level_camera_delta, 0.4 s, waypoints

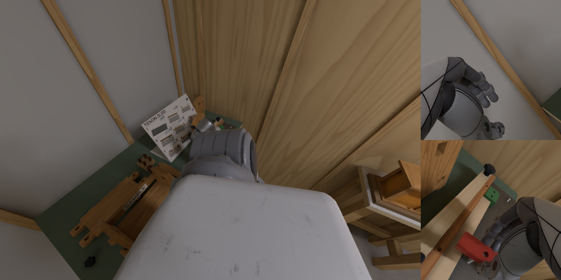R 19 675 653, 1 100 -2, 48 1 88, 23, tips 15 27 135, 26 67 135, 6 66 135, -12 47 60. L -649 388 -99, -29 91 28, 66 41 -63, 32, tips 15 -27 134, 25 -75 135, 7 -74 135, -11 -75 131. Base. Head -81 46. Camera 1590, 0 72 70, 100 0 0

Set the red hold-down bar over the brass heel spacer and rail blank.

R498499504501499501485t499517496i499494498m500492497r500499500 L500500500t500499500 B500500500 E501500
